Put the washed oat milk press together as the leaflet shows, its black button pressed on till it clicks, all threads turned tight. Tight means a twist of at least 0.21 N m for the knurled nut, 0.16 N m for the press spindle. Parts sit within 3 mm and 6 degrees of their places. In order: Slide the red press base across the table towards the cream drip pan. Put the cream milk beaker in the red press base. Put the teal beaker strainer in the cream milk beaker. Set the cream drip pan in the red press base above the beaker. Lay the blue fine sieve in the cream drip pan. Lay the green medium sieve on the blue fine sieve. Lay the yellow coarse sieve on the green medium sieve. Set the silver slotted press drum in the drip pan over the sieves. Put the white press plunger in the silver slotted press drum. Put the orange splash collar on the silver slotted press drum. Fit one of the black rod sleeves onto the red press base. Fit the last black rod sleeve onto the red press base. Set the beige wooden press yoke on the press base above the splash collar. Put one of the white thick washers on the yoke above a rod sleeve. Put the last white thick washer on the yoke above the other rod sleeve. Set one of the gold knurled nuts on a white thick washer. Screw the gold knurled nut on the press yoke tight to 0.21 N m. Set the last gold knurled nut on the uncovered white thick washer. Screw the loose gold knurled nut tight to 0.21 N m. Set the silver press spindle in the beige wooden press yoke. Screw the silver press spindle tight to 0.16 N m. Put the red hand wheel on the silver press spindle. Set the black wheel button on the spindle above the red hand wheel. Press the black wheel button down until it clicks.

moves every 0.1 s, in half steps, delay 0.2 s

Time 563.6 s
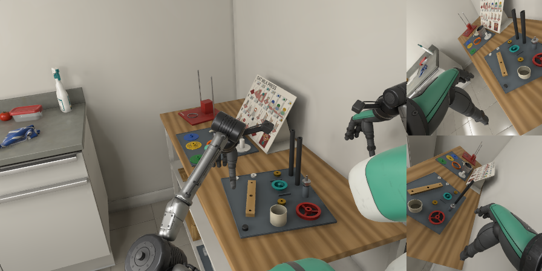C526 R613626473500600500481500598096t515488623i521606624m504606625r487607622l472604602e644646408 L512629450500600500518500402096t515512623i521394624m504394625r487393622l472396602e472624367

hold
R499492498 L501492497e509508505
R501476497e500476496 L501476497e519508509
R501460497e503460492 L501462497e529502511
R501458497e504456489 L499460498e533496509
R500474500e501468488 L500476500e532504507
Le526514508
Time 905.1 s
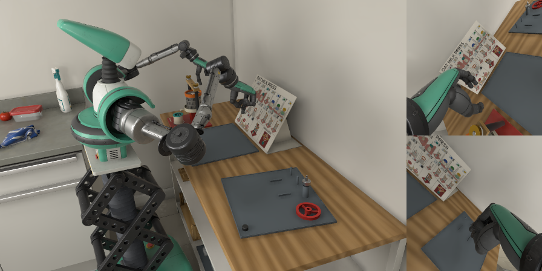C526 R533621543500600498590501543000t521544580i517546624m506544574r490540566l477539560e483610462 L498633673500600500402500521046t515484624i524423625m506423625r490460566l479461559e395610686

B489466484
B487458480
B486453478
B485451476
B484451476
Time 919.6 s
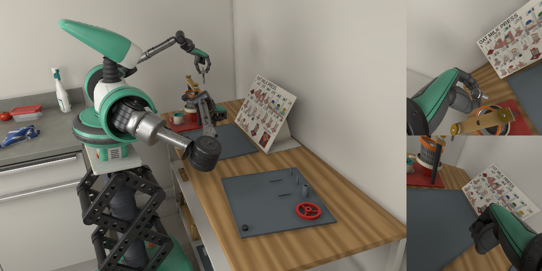C526 R503661605501598517554485583000t521544580i517546624m506544574r490540566l477539560e495635492 L492622701501600500407501463023t515473624i523435625m505435626r490457556l478458551e392606688

R425538581510474498500 L441494529
R428536584510476498500e494532569 L460508518
R428536584510478498500e491528570 L479514507498502501500
R429534585509480496500 L492512502
R430532587507480497500 L497502499
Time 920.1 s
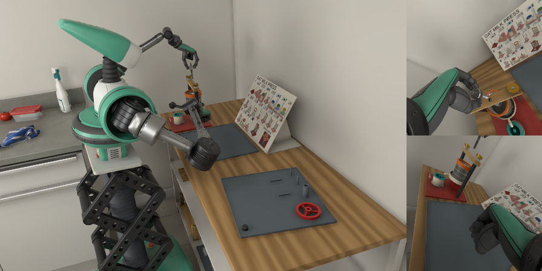C526 R484671627498597525534477591000t521544580i517546624m506544574r490540566l477539560e494645508 L477619710501600500406501465023t515473624i523435625m505435626r490457556l478458551e378604688

R434532590506482499500 L499498498501500502500
R436530591506484499500
R440530594506486499500
R441528596506488499500e463506587 L500500500
R443530597505490497500e457500588
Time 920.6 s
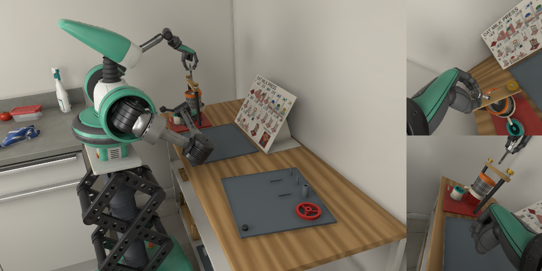C526 R466680650495595530518471594000t521544580i517546624m506544574r490540566l477539560e488651529 L477620710500600500406500466023t515473624i523435625m505435626r490457556l478458551e377605688

R446532593505492497500e461488586
R454534581504494500500e470474578
R465534562504494500500e479468565
R479530541e483480543
R492528521
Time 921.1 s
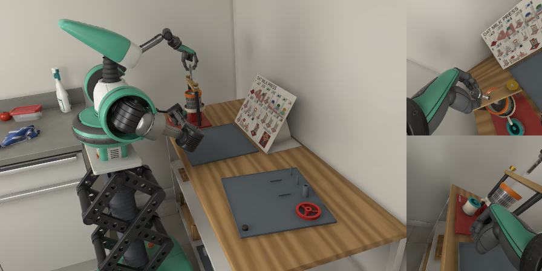C526 R452688673493594533510468594000t521544580i517546624m506544574r490540566l477539560e478649551 L477620710499600500406499466023t515473624i523435625m505435626r490457556l478458551e377605688

R499518507
R500506500500500500500
R502498499
hold
hold
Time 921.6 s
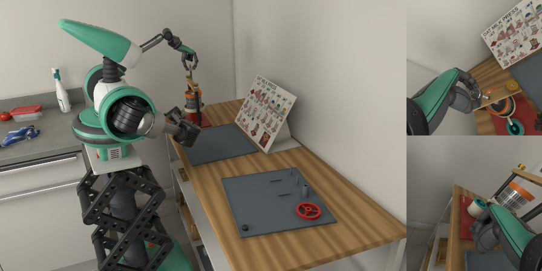C526 R450693678493594534508467594000t521544580i517546624m506544574r490540566l477539560e475647557 L477620710500600500406500466023t515473624i523435625m505435626r490457556l478458551e377605688

L499502498502500499500
L500508496
L500510496503500501500
L501510497
L502508499
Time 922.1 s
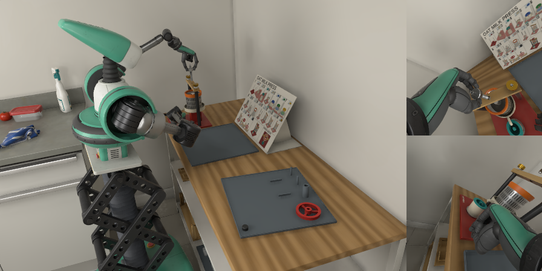C526 R450693678493594534508467594000t521544580i517546624m506544574r490540566l477539560e475647557 L477622709500600501406500466023t515473624i523435625m505435626r490457556l478458551e377605688

L502510499
L499510498
L499510498
L500508500
L500510500
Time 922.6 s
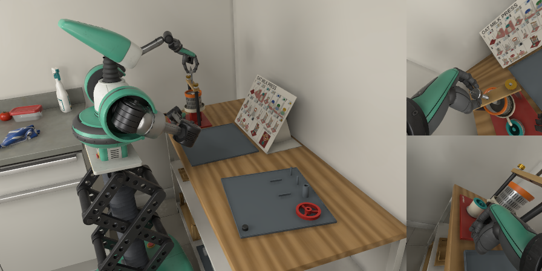C526 R450693678493594534508467594000t521544580i517546624m506544574r490540566l477539560e475647557 L477624709499600501406500466023t515473624i523435625m505435626r490457556l478458551e376605688

L500510500
L499510498
L499510498
L499510498
L500510500
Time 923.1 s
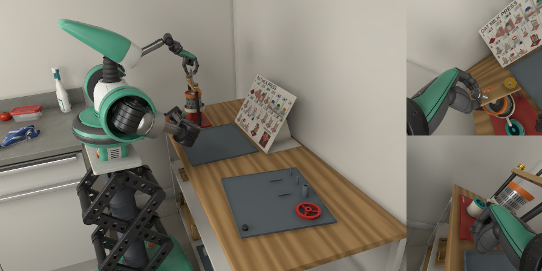C526 R450693678493594534509467594000t521544580i517546624m506544574r490540566l477539560e475647557 L477627709499600501406500466023t515473624i523435625m505435626r490457556l478458551e375606688

L500510500
L500510500
L499510498
L499510498
L500510500
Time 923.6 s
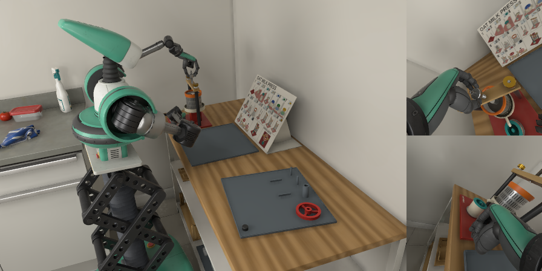C526 R450693678493594534508467594000t521544580i517546624m506544574r490540566l477539560e475647557 L477630709499600501406500466023t515473624i523435625m505435626r490457556l478458551e375606687

L500510500
L500510500
L499508498
L499508498
L499510498
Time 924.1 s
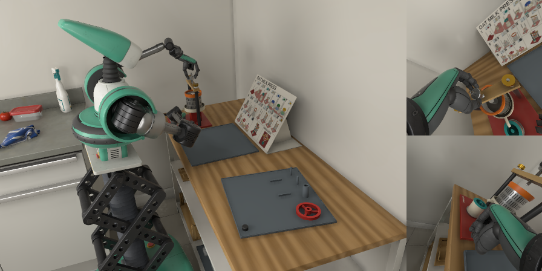C526 R450693678493594534508467594000t521544580i517546624m506544574r490540566l477539560e475647557 L477634709499600501406500466023t515473624i523435625m505435626r490457556l478458551e374607687

L500510500
L500510500
L500508500
L500506500
hold
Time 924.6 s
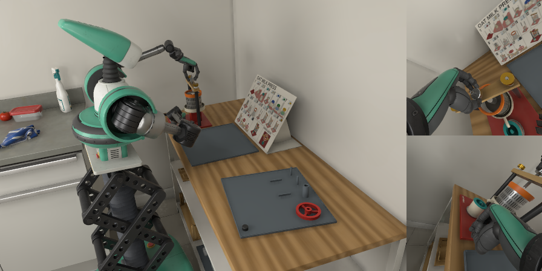C526 R450693678493594534508467594000t521544580i517546624m506544574r490540566l477539560e475647557 L477636709499600501406500466023t515473624i523435625m505435626r490457556l478458551e373607687

L500502500501500502500
L500498500500500500500
L500498500500500500500
hold
hold
hold
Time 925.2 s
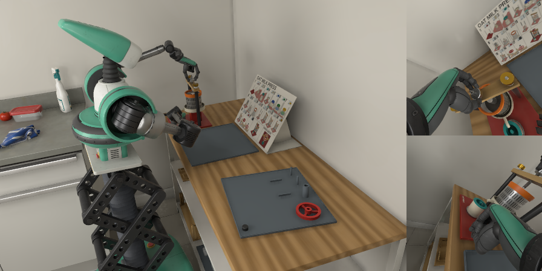C526 R450693678493594534509467594000t521544580i517546624m506544574r490540566l477539560e475647557 L477636709499600501406500466023t515473624i523435625m505435626r490457556l478458551e373607687

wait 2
R500506500 Li500505499m500509496
R500520500
R500528500
R499524498
R497516499
R499518498
